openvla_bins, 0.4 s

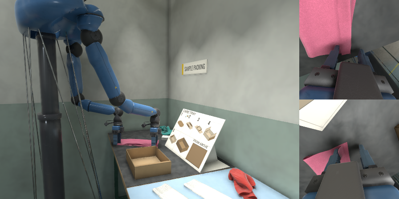R 34 319 1259, -2 100 -3, -23 -4 -97, 55. L -239 315 1317, -3 100 -4, -22 -5 -97, 55. Base. Camera 462, -1 -100 -10

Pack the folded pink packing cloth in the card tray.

125 129 115 128 128 128 150 128 128 128 128 128 128 149 128 128 128
